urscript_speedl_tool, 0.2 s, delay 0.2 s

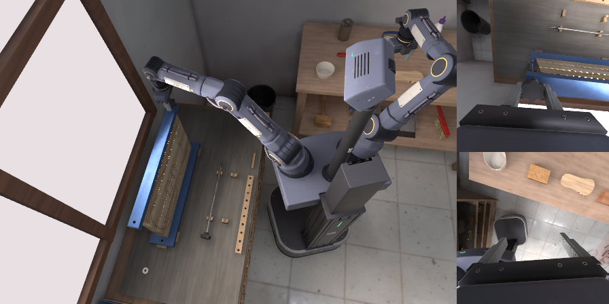R 631 1117 986, 0 100 0, 98 0 19, 110. L -357 1098 805, 0 100 0, -16 0 -99, 44. Base. Camera 1517, -8 89 45, 100 9 0

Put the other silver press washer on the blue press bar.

speedl(in_tool([0.000, 0.000, 0.000, 0.00, 0.00, 0.00]), a=5) # right
rq_move(0) # right
speedl(in_tool([0.000, 0.000, 0.000, 0.00, 0.00, 0.00]), a=5) # left
rq_move(115) # left
set_base([0.000, 0.000, 0.00])
